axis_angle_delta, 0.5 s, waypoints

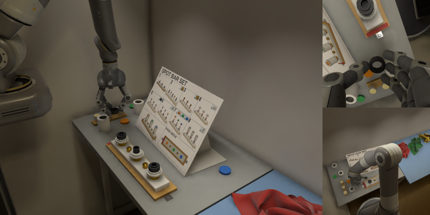R 420 113 135, 0 1 -100, -90 43 0, 34, tips 0 -27 175, 30 22 177, 0 30 179, -30 22 177. Camera 76 -922 664, 43 78 -45, 87 -49 -2

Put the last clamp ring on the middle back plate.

position: -0.8 -14.2 0.0; rotation: -0.06 0.04 -1.00 5.9; gripper: 1.9; thumb: 0.0 0.7 -0.2; index: 0.0 0.0 0.0; middle: 0.0 -1.1 -0.2; ring: 0.0 0.0 0.0
